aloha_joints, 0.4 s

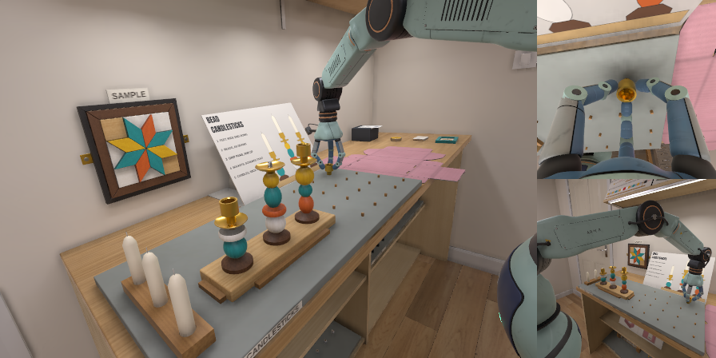R joints 31 62 51 4 62 95, 562 -351 854, -1 0 -100, -61 -79 0, 31, tips 0 -23 146, 21 12 146, -21 12 146. Torso joints 287. Base. Camera 87 421 1109, 68 -67 -31, -72 -69 -9
[0.542, 1.081, 0.882, 0.072, 1.082, 1.652, 0.22, 0.000, -0.023, 0.146, 0.021, 0.012, 0.146, -0.021, 0.012, 0.146, 0.287, 0.000, 0.000, 0.000]

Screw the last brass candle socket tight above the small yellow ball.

[0.542, 1.085, 0.882, 0.072, 1.075, 1.651, 0.16, 0.000, -0.020, 0.146, 0.016, 0.009, 0.146, -0.016, 0.010, 0.146, 0.287, 0.000, 0.000, 0.000]
